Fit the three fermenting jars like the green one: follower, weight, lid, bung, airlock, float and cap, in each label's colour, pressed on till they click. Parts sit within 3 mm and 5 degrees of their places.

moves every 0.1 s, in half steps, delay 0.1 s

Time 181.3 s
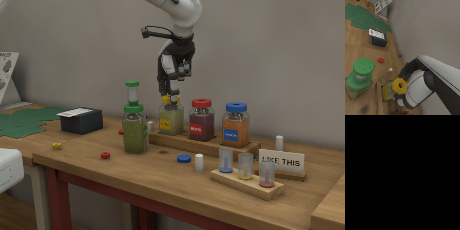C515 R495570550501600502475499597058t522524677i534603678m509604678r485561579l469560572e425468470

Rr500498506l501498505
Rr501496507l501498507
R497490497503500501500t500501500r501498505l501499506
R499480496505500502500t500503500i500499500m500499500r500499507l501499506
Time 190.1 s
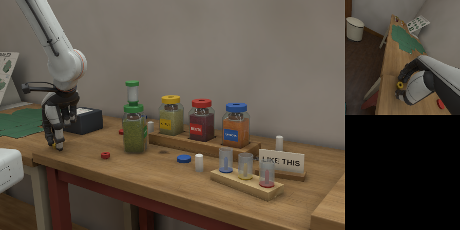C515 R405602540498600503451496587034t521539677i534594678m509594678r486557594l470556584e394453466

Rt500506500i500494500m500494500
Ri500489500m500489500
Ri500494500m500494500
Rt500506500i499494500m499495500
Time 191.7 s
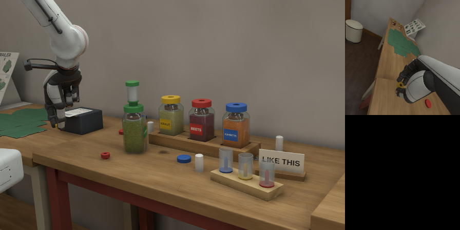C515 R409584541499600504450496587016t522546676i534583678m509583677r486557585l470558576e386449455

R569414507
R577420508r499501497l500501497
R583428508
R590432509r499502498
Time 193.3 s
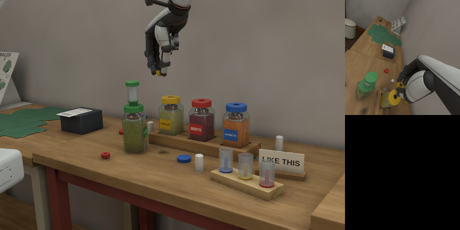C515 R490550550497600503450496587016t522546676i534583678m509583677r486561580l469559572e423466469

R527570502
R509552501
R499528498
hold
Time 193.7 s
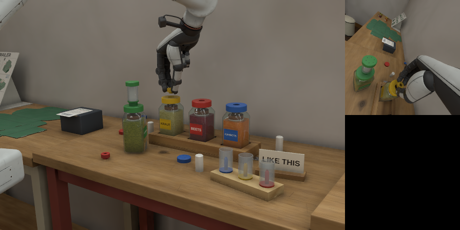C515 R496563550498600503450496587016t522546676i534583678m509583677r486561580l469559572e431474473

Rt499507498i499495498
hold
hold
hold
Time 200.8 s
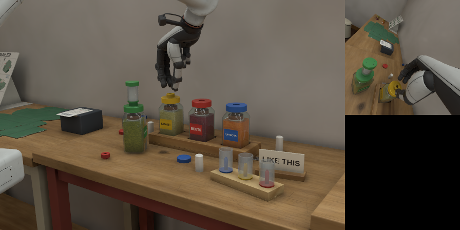C515 R496559549495600508455491589031t522541676i533592678m509593678r486557593l469555584e430473470

R480462487500534500500
R476462484500536500500
R473464481499536498500
R472464479499536498500
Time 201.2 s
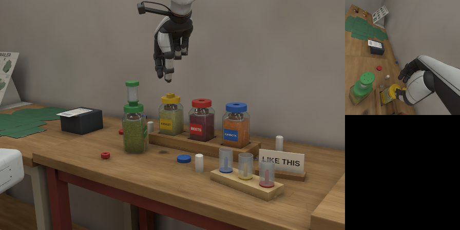C515 R492551546497600508480492598034t521539676i533594678m509594678r486557593l469555584e419462464

R470466480500534500500
R470466480500536500500
R468470480500536500500
R468472479498534501500
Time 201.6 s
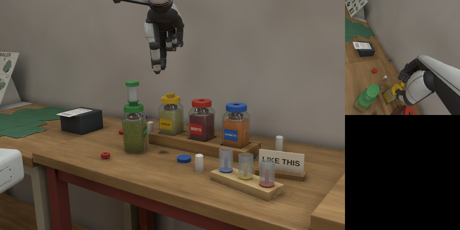C515 R486544542499600508508492599034t521539676i533594678m509594678r486557593l469555584e404453456

R468472479498534501500
R468474479500534500500
R467478477500536500500
R467480477498536501500
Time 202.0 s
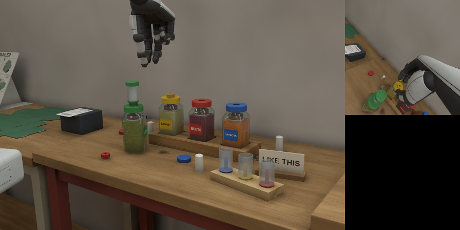C515 R479539537501600508535492594034t521539676i533594678m509594678r486557593l469555584e388448449

R468482479498536501500
R467486477498536501500
R468490479498534501500
R466494479498536501500
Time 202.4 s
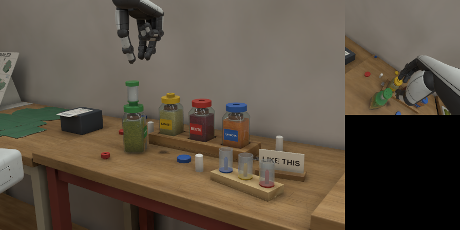C515 R472535532502600507559493580034t521539676i533594678m509594678r486557593l469555584e375447441

R468498479496536501500
R467502477496536501500
R468506479498536501500
R470510478498536501500
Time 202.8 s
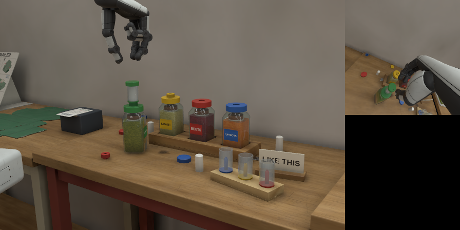C515 R465535527503600506579494561034t521539676i533594678m509594678r486557593l469555584e366448433

R470516478496536501500
R470524480496538501500
R473532481496536501500
R473540481496536501500
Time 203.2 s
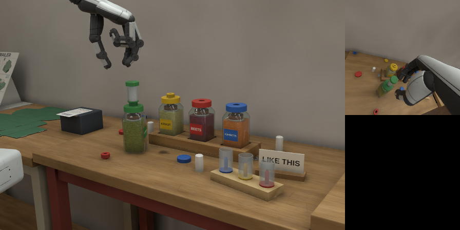C515 R458539523504600504593494537034t521539676i533594678m509594678r486557593l469555584e363449426

R473550481497536503500
R474562483499536503500
R475578482496538501500
R476590484496536501500
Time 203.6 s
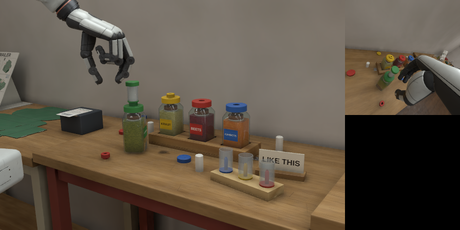C515 R452551518504600502599496509034t521539676i533594678m509594678r486557593l469555584e366449426

R482596488499532503500
R485604489499528503500
R488608492498524501500
R491604495500520500500
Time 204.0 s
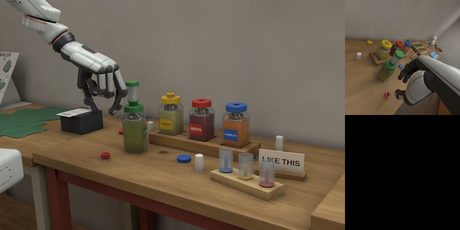C515 R448573515504600500599496486034t521539676i533594678m509594678r486557593l469555584e374447439

R494602496500516500500
R497588499500512500500
R500564500500508500500
R499538498
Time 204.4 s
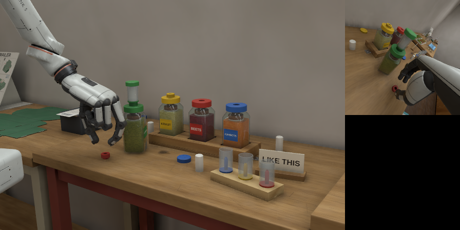C515 R447594515504600499597496475034t521539676i533594678m509594678r486557593l469555584e383449458

R499514498
hold
hold
hold
R499500498500502500500
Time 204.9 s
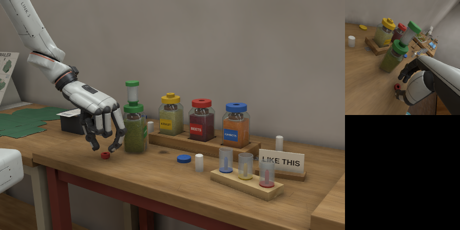C515 R447597515504600499597496474034t521539676i533594678m509594678r486557593l469555584e385451463

R499506498
R500518500
R500524500
R500520500
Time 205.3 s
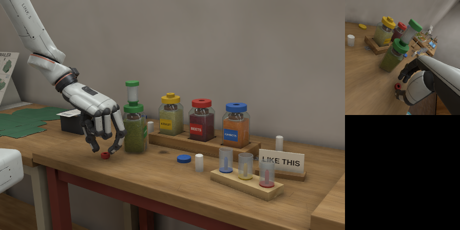C515 R447599515504600499596496473034t521539676i533594678m509594678r486557593l469555584e386451465

R499514498
hold
hold
R500498500
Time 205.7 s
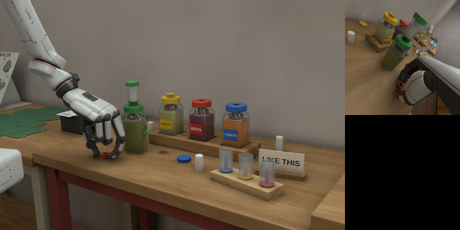C515 R447602515504600499596496473034t521539676i533594678m509594678r486557593l469555584e388452468

Rt500505500i500494500m500495500
Rt500510500i500489500m500489500
Rt500502500i500498500m500499500
Rt500506499i500497499m500498499r500501496l501501497
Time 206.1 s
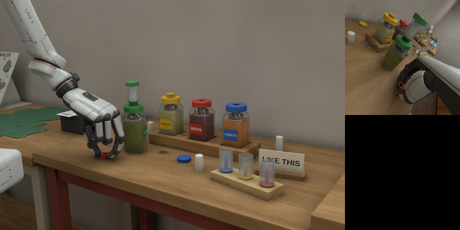C515 R447602515504600499596496473021t522545676i534587678m509587678r486557593l469555584e388452468

Rt500498500i500496500m500499500r500500501l501500500
Rt500502500i500495500m500496500r500500501
Rt500505499i500495499m500495499r500500498l500500498
Rt501505499i500499499m500498499l501500496
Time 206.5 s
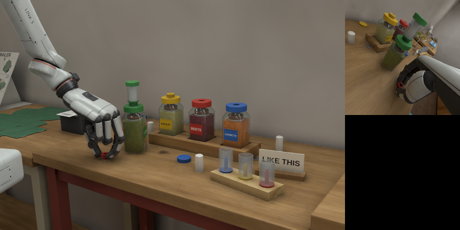C515 R447602515504600499596496473020t521545676i534585678m509587678r486557593l470555584e388452468

R499494498m500498499r500500496
R499486498r500500496l500501496
R499470498501498502500i499498500r500500496l500501497
R502450499501496502500t500504499r500501496l500501497
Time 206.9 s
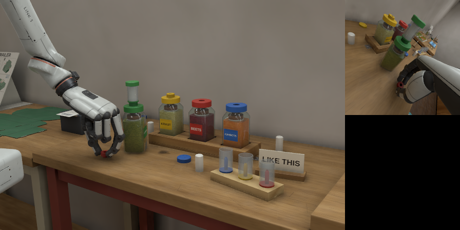C515 R447600515504600499596496474018t522546676i534585678m509586678r486557588l470556579e387452467

R502428499500494500500l500501498
R504408499500492500500t500505499r499501498l500501498
R506398500500488500500i500497499m500497500r499501498l500501498
R512390502500486500500t500506499r499501497l500501498
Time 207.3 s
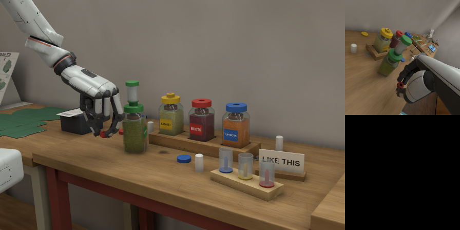C515 R447583515503600500598497479018t522546676i533585678m509586678r486558584l469558576e381448453

R516394502498484501500m500496499r500501497l500501498
R521396504498480501500t501507498i499496499r500501497l500501498
R530398505500476500500t501508498m500495498r500502498
R537398507500472500500
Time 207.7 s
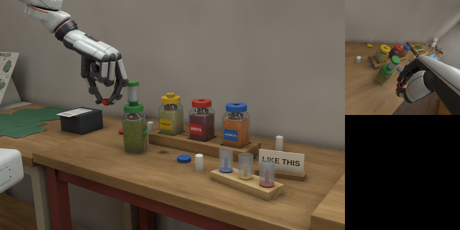C515 R451560516503600500600497493017t521546676i534584678m509586678r486559581l469559573e372447435

R545408510499468498500
R550424512499466498500
R555440513500464500500
R557454514499462498500
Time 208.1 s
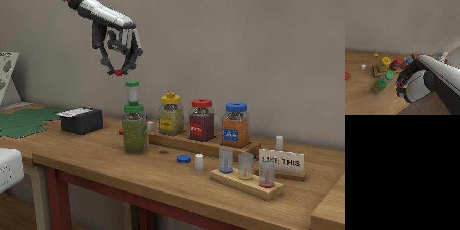C515 R462541519503600500598497518017t521546676i533584678m509586678r486560580l469559573e366448429

R560470515501462497500
R560482515501464497500
R560492515501464497500
R560500515502464499500r500501499l501500499
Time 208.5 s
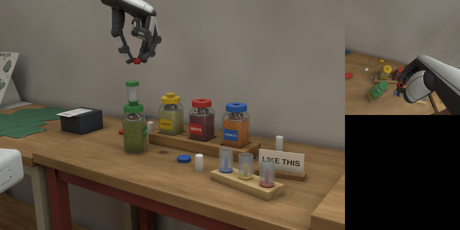C515 R475535522503600501589497545017t521546676i533584678m509586678r486560580l469559573e369448435

R559508513502466499500
R559514513501466497500
R557520514501466497500
R558526515502464499500
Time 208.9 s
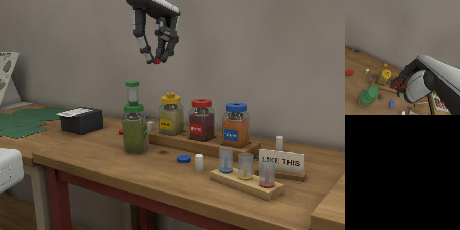C515 R488537525503600501574497567017t521546676i533584678m509586678r486561580l469559572e379447443

R558532515503464501500
R558536515502464499500
R558540515502464499500
R554544515500464500500
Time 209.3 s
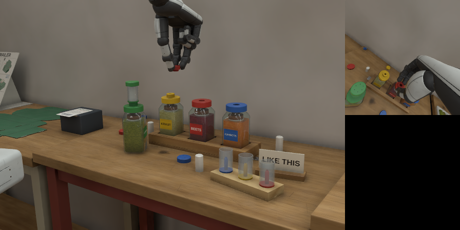C515 R501543529502600502552497585017t521546676i533584678m509586678r486561580l469559572e395450451

R551550514500464500500
R548550513503464501500
R543550511503464501500
R539550510502464499500
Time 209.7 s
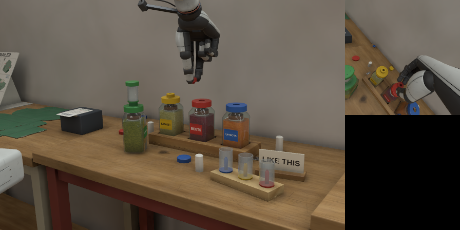C515 R513553532501600503527497596017t521546676i533584678m509586678r486561580l469559572e414458458

R529546508502468499500
R514538503500478500500
R504526500500488500500
R497510499
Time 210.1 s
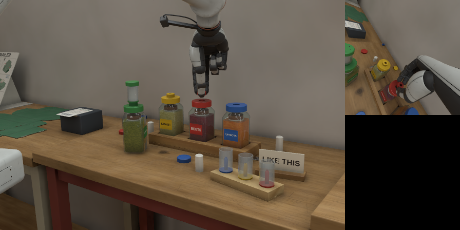C515 R519563533500600503506497600017t521546676i533584678m509586678r486561580l469559572e429468462

hold
R497498499
hold
R497500499
R495502498
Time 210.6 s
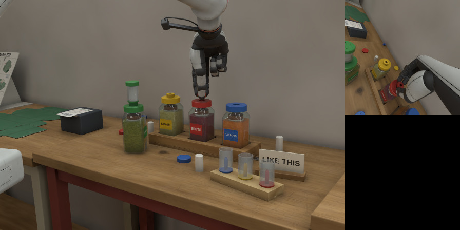C515 R519564533500600504505496600017t521546676i533584678m509586678r486561580l469559572e430469462

R495506498
R497508499
R497506499
R497502499
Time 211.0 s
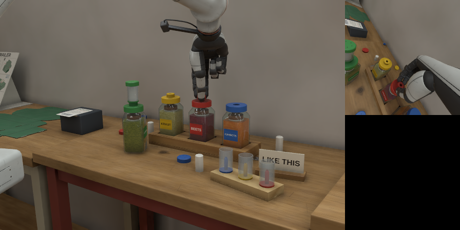C515 R518566533500600503505497600017t521546676i533584678m509586678r486561580l469559572e430469462

hold
hold
Rt501504499i500498499m500498499
Rt500501500i500499500m500499500
Rt500499500i500501500m500501500
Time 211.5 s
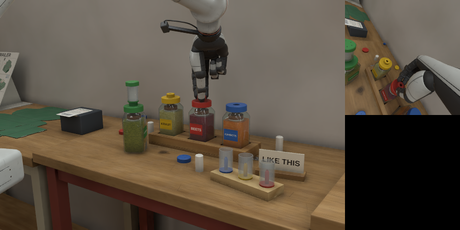C515 R518566533500600503505497600017t521547676i533584678m509586678r486561580l469559572e430469462

Rt500498500i500502500m500501500
Rt500497500i500502500m500502500
Rt500496500i500503500m500502500
Rt500495501m500503500
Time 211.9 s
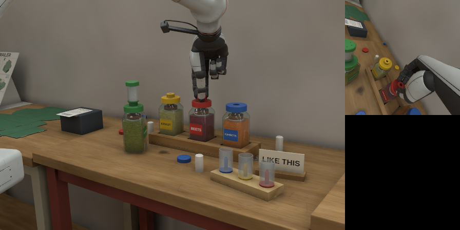C515 R518566533500600503505497600020t521546676i534587678m509588679r486561580l469559572e430469462

Rt500495501
Rt500495501
Rt500494501
R497498499
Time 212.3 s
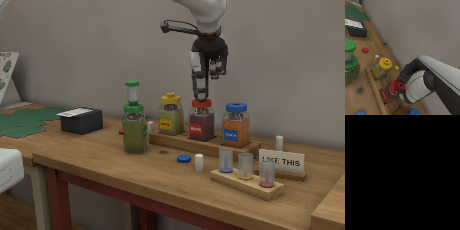C515 R518566533500600503505497600024t521544676i534589678m509591679r486561580l469559572e430469462

R497490497502500499500t500494501
R498482494504500499500t500503500i500495499m500494499r500496514l500496512
R499478492508500499500t500506500i500495500
R499482492508500499500m500494500
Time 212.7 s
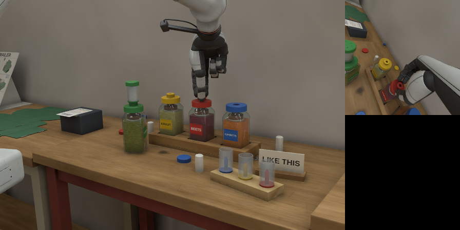C515 R518564533500600505505495600028t521539677i534588678m509590678r486560582l469558574e429469462

R498490494t500505500m500498500l501500503
R497496497502500499500t500502500i500499500
Rt501509497i499496498m499496498r500500498l501501499
Rt500503500i500495500m500496500r500500501l501500500
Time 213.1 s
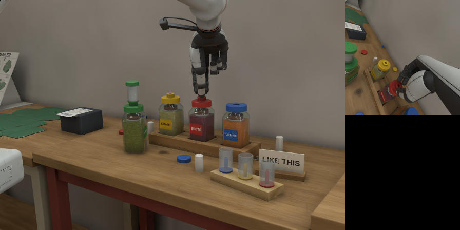C515 R518562532501600509505491599016t522547677i534584678m509584678r486557594l470555584e429468460

Rt500504500i500495500m500496500r500500501
Rt499500502m500497501r500500501
Rt499503500i500495500m500495500
Rt500504500i500495500m500495500
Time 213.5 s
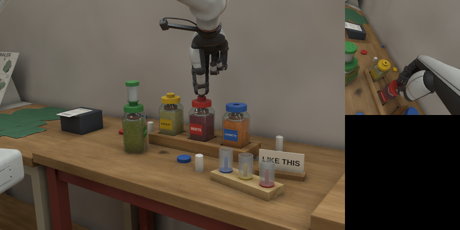C515 R519562532501600509505491599007t522551676i534578678m509580678r486557594l470555584e429468460

Rt500506500m500495500
R497500499
R497508499t500505500i500499500m500498500
R497518499t501510496i499495498m500495497r500500499l500500499
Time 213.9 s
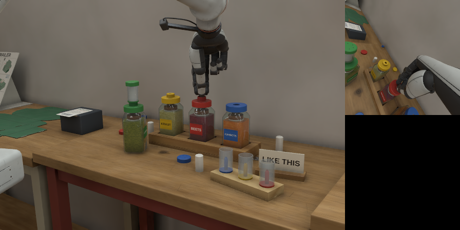C515 R519562532501600509505491599000t522556677i534574678m509574678r486557594l470555584e429468460

R497524497t503526489i497487494m499487493r500500496l500501497
R496538495t505542479i494480491m498480489l501500496
R496552491t506544476i493477489m497479488r500500496l501501496
R498560490r500500496l501501496
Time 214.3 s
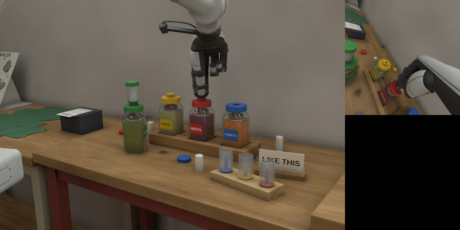C515 R518564533501599510505490599000t521560676i533572677m509570676r486557591l470556582e429468460

R501560491i496477490r500500496
R493556494493498503500t506544477i493479490r500501496l500501497
R491540495r500501496l500501497
R492524497r500501496l500501497
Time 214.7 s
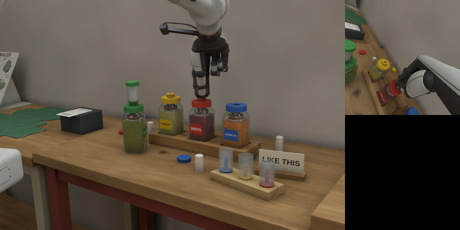C515 R519564532501599512506488599000t522560676i535569677m509569676r486557586l470557577e430468460

R493512499r499501496l500501497
R493498499l500501497
R495488498i492481491r499502498
R496480500t505540479i492483491m497484490r500501499
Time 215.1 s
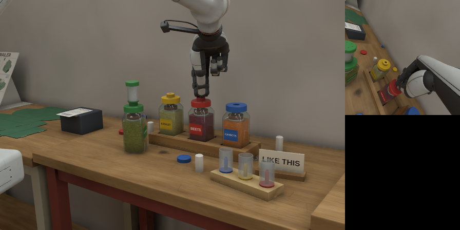C515 R519563532500600509506491599000t522561675i536568677m509569676r486558581l469559574e429468460

R497480499t502521490i497494497m498496496r500499503l501499502
R497488499t500494499i501511500m500512500r500499505l501498504
Rt500481502i502517502m501518502r500498511l501497510
Ri502519502m501519503l500498506
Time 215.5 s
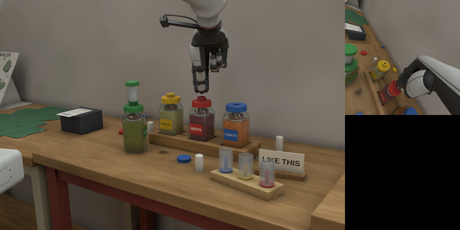C515 R519560532501600509505491600000t522562674i534573678m508572675r486558583l470558575e428468460

Rt500485502i500512500m500512502
Rr500500503l500500503
hold
hold
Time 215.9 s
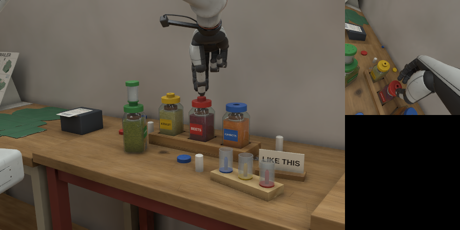C515 R519560532500600508505492600027t522542677i534591678m509591678r486557592l469556582e429467460

R492478507503512501500t500496500i500503500m500503500l501500501
R487460516503524503500
R479462528502530506500
R474480538499534509500t500499500
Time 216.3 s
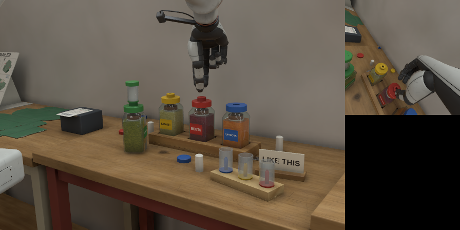C515 R518556534500600510514490599032t522539676i533593678m509593678r486557593l470555584e425465460

R471492546497534510500
R469498551495534509500
R468504554493532509500
R467506557491532510500
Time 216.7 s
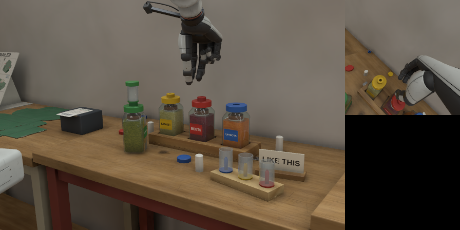C515 R512554544494600508540495592034t521538676i533594678m509594678r486557593l470555584e418461462

R465510557491532510500
R464512560491534510500
R464516562490534508500
R463518562491534506500
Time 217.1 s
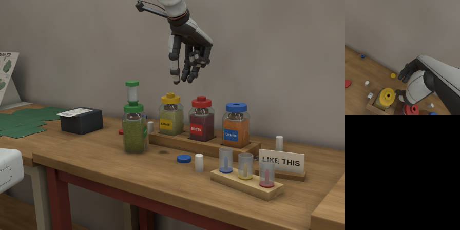C515 R504557556487599503562506579034t522538676i533594678m509594678r486557593l470555584e415461468

R460520566493534503500
R460522566494534500500
R457526565497536499500
R455528565500536496500
